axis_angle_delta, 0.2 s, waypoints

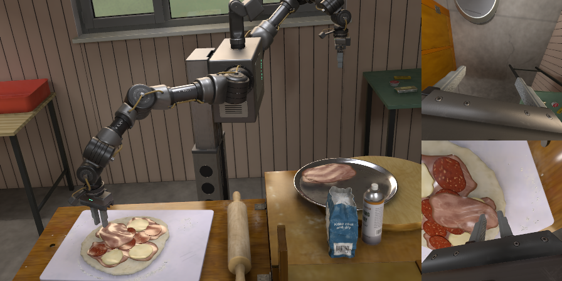R -352 -700 57, -2 1 -100, -96 28 3, 25. L 477 296 308, 0 0 -100, 0 100 0, 110. Base. Camera 378 -1933 978, -22 88 -43, 98 20 -9

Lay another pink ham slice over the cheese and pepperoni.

right position: 3.2 -0.4 3.7; rotation: 0.48 0.88 0.01 6.9; gripper: 2.9
left position: 0.1 0.0 0.0
base: 0.0 0.0 0.0
